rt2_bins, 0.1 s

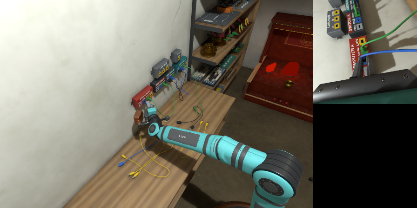R 851 -102 254, 85 -53 0, 0 0 -100, 11. Camera 213 449 1037, 52 -51 -68, -73 -68 -6

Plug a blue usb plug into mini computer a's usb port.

0 130 129 128 128 128 128 254
